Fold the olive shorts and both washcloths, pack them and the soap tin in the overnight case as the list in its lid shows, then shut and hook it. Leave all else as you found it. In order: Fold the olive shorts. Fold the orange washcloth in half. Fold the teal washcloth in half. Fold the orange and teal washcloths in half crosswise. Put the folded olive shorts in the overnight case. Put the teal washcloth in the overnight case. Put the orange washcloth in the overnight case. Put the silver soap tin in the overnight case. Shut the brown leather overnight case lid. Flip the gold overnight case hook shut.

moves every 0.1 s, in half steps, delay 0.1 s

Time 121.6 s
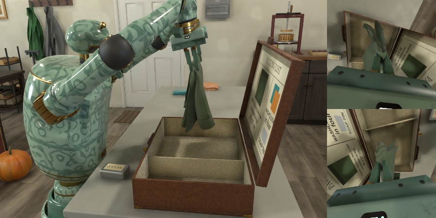C518 R526548486521598502403521514009e468525438 L533547531520598492597480486008e493529591

hold
hold
hold
hold
hold
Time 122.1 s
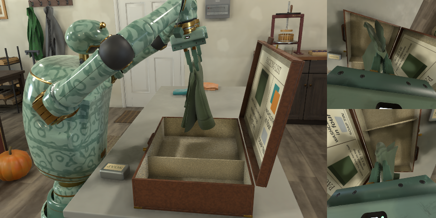C518 R526548485521598502403521514009e468524438 L533547531520598492597479486008e493529591

hold
hold
hold
hold
hold
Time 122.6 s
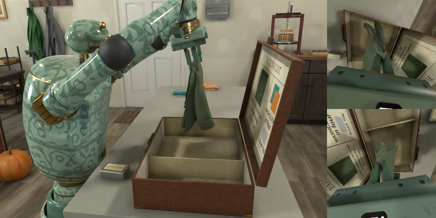C518 R526548485521598502403521514009e468524438 L533547531520598492597479486008e493529591

hold
hold
hold
hold
hold
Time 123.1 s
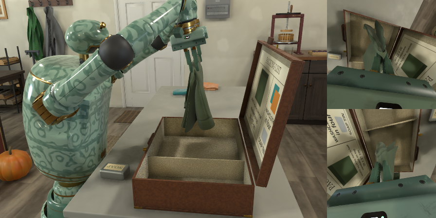C518 R526548486521598502403521514009e468524438 L533547531520598492597479486008e493529591

hold
hold
hold
hold
hold
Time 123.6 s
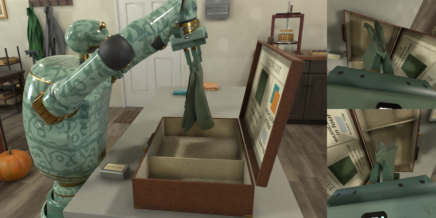C518 R526548486521598502403521514009e468524438 L533547531520598492597479486008e493529591

hold
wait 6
R505502496499500498500 L505502496500500497500
R514508492499500496500 L514508492499500496500
R526514488498500494500 L526514488498500494500
R534518485498500494500 L534518485498500494500
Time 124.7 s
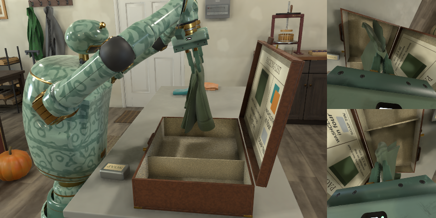C518 R529550484523597502404523514009e469527437 L536549530522597492596477486008e494531590

R535520484500500493500 L535518484500500493500
R536518481499502491500 L535518484499500491500
R536518481499502491500 L534518482499502491500
R535518484499500491500 L535520484499502491500
R535520484499500491500 L535518484499500491500
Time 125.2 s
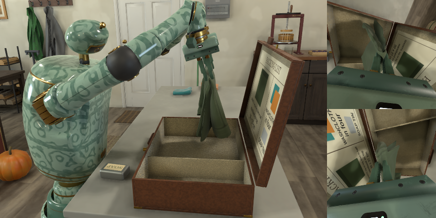C518 R539556479529596501405529514009e473533437 L546554525528596491594471485008e497536585

R534518482499500491500 L534518482499500491500
R534518482499500491500 L534518482499500491500
R534520485499500491500 L534520485499500491500
R532524489500500493500 L532524489500500493500
R529526492500500493500 L529528492500500493500
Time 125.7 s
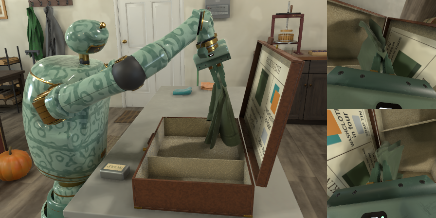C518 R549562475535594500407535514009e476540436 L556561521534593490592465485008e499540579

R527530493498502494500 L525532494498500494500
R524532495498502494500 L524532495498500494500
R523534498500500493500 L523534498
R521534495 L520534497499500496500
R512534496 L510532497
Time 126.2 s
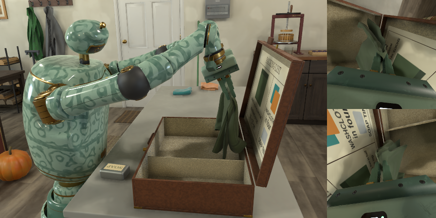C518 R556572474540592499409539514009e478547436 L563570519538592489591461486008e501547578

R498532501 L497530500
R481528504500500500500 L481528504500500500500
R468526504500500503500 L469526505500500503500
R464528504501500504500 L463526507501500504500
R462528506502500506500 L463528507501500504500
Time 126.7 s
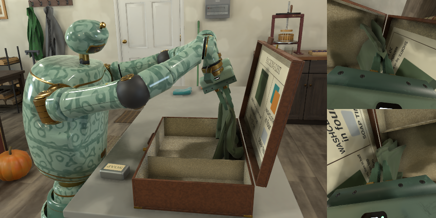C518 R552580474539592499409538514009e477551431 L559579520537592489591462486008e503553584

R462528506500500507500 L465528506501500504500
R464528504 L464528504502502506500
R465530506501500504500 L465530506502502506500
R466530505502500506500 L465530506499500506500
R466530505 L466530505499500506500
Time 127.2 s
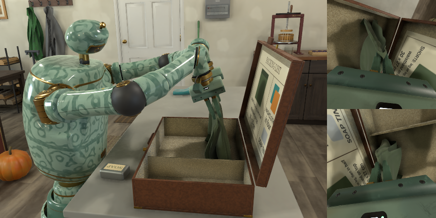C518 R542589476534594500407534515009e475554425 L549588522532594490593466485008e503558590

R466530505499500506500 L468530506501500504500
R469528505499500506500 L469528505501500504500
R475524503501500504500 L474522504501500504500e501522509
R480518503 L480516503501500504500
R484512502500500503500 L487512502
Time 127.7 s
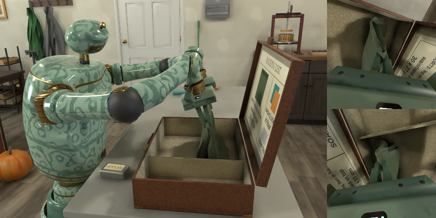C518 R535596477531595500406530515009e473557422 L542595523529595490594470485008e503563593

L491504501
hold
hold
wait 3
R491506501501500502500 L494504502501500502500
R484512502 L485512503500500503500
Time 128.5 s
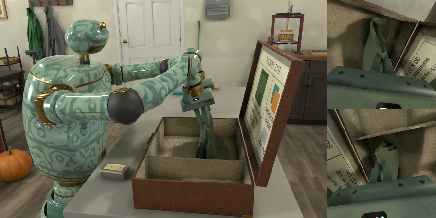C518 R534597477530596500406529515009e473557421 L541596523528595490594471485008e503564594

R477520502501500504500 L476520505501500504500
R471526504 L471524504501500504500
R469528505501500504500 L469528505501500504500
R469528505500500507500 L468530506502500506500
R468528504500500507500 L468528506500500507500
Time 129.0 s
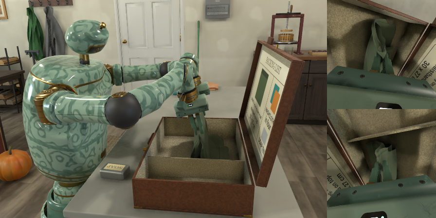C518 R528604478526597501405526515009e472560419 L535602524524597491595474485008e503568597

R468528504502500506500 L468528504500500507500
R468528504502500506500 L468528504502500506500
R468528504500500507500 L468528506502500506500
R468528506500500507500 L469528508500500507500
R468528506500500507500 L468528506500500507500
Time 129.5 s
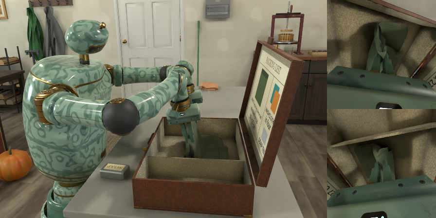C518 R519612479520598502403520515009e470563417 L526611525519598492597480485008e503574599

R468528504500500507500 L468528504502500506500
R468528504500500507500 L468528504502500506500
R469528505500500507500 L468528506500500507500
R468528506502500506500 L468526506500500507500
R466528505502500506500 L468526506500500507500
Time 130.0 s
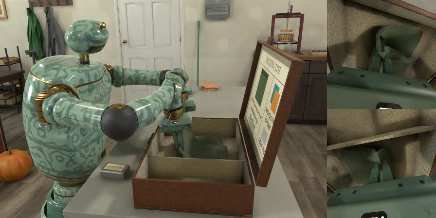C518 R511620481514599503402514515008e469567415 L518619527513599493598486485008e502580601

R468528504500500507500 L466528505501500509500
R471524504500500507500 L471526504
R475520503500500507500 L475520503502500506500
R480516503 L480514503
R487510502 L485510503501500504500
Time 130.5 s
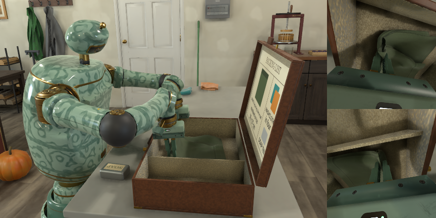C518 R503627482509600504402508516008e468570414 L511626528507600494598492484008e501584602

R493504500501500502500 L492506503
hold
R497500500
hold
hold
hold
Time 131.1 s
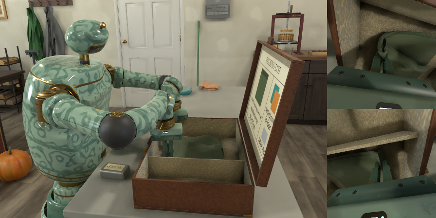C518 R502628482508600504401507515008e468570414 L509627528506600494599493484008e500585602

R496500501500500500530 L496498501500500500530
R491498501 L491498501
R488494501 L488496501
R488490501 L487490502
R490484503500500503500 L490482503
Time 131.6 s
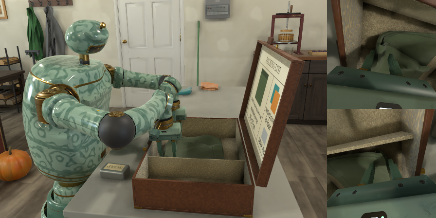C518 R500627482508600504401507515038e468570413 L507626528506600494599493484038e500585603

R491476501501500504500 L491476501501500504500
R490466503500500507500 L488466501500500507500
R487458502500500507500 L488456501500500507500
R491452501500500507500 L492452503502500506500
R498452501499500506500 L499452506504500505500
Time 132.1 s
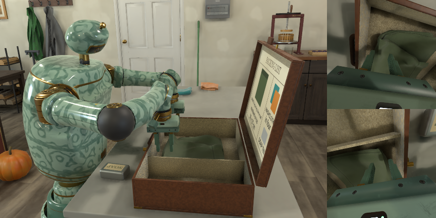C518 R498618483502600505401502516038e468563414 L505616529501600495599498484038e502579602

R506452501498500504500 L506452505
R508452501497500502500 L510452507503500500500
R511452502 L513452508503500500500
R513452501497500500500 L515452507503500500500
R513454501496500501500 L513452508504500499500
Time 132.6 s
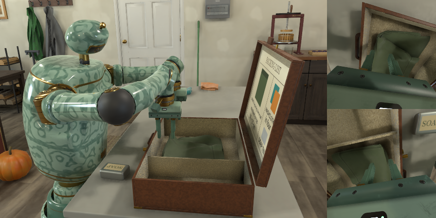C518 R500605483501600503401500516038e468553416 L508603531499600497599500484038e502569601

R512454499 L513454508
R510458500497500500500 L512458506503500500500
R508464501497500500500 L511464505
R507472500 L508472504502500499500
R504480499 L505480504
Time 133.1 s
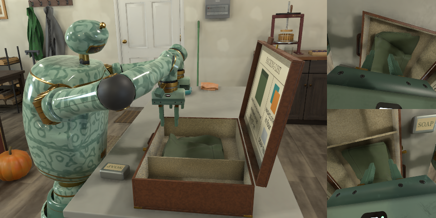C518 R503594483500600501401500516038e469546420 L511593532500600500599500484038e502560601

L501490502502500499500
R500496500
hold
hold
R498516501 L498514497
R500534503 L499534491
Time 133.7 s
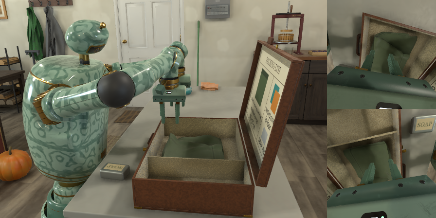C518 R504593483500600501401500516038e469546420 L511592532500600500599500484038e502560601

R502554503 L499554486
R504568505 L497568482
R504574505 L497574482
R504572505 L497574482
R504564505 L497566482
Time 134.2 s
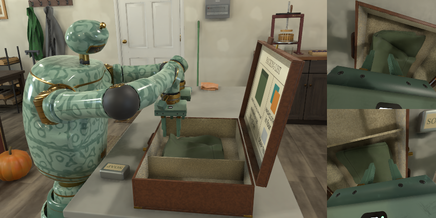C518 R505611484500600500401500516038e472557420 L511609528500600500599500484038e503572598

R501556504 L497558485
R500542503 L497542490
R500532503 L498530494
R498530501 L498528497
R498530501 L497532500
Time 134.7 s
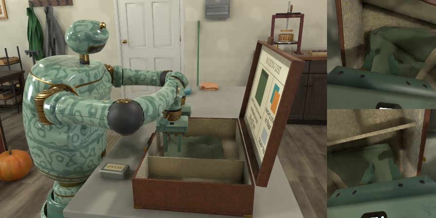C518 R505624485500600500401500516038e473565420 L511622525500600500599500484038e503579596

R496530501 L496532501
R496528501 L494528502
R496524501 L494524502
R494520502 L496520501e494522502
R494516502500500500497e499518498 L496516501
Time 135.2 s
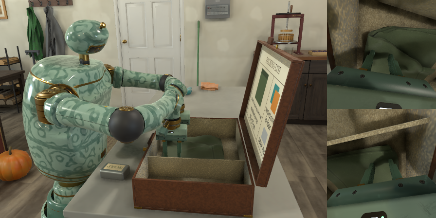C518 R504632485500600500401500516038e473570420 L510630525500600500599500484038e501585596

R496510501500500500490 L496510501
R497506500 L497506500
R500502500500500500509
hold
hold
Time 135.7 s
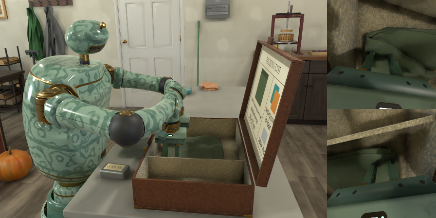C518 R504634485500600500401500516038e473572420 L510632525500600500599500484038e501586596

hold
hold
R500480500500500500512 L500482500500502500512
R499458498500498500500 L500460500
R497436500 L502434499499502498500
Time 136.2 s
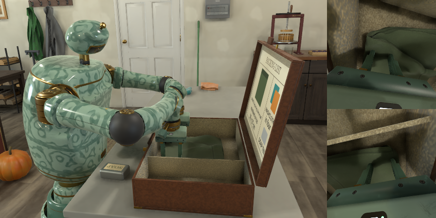C518 R504629485500600500401500515050e473569420 L510628525500600500599500483050e502584596

R497420500499496498500 L502418499500504500500
R499416498499494498500 L503418500500506500500
R497424500500492500500 L507430502500508500500
R496448498501482502500 L515454504500520500500
R492474496498470501500 L522476506500530500500
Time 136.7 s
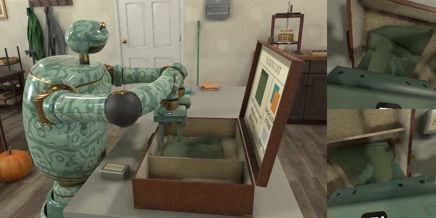C518 R503610485500600500400500506050e472557420 L512610526500600500597500474050e503571596

R491488494498466501500 L525490507500534500500
R489492495500464500500 L528494507500536500500
R488494494500464500500 L526494508500536500500
R490494493500464500500 L525494507500536500500
R489494495500464500500 L525494507500536500500
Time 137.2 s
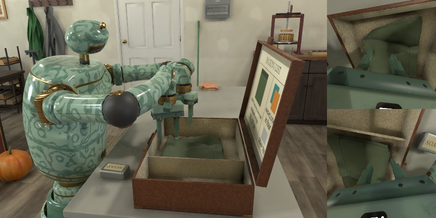C518 R501608483500600500404500473050e470558418 L519608527500600500583500444050e503566597

R489494495500464500500 L528494507502536499500
R489494495500464500500 L526494508502536499500
R488496494500464500500 L525494507500534500500
R488496494500464500500 L525494507499534498500
R491494494500464500500 L526494508499536498500
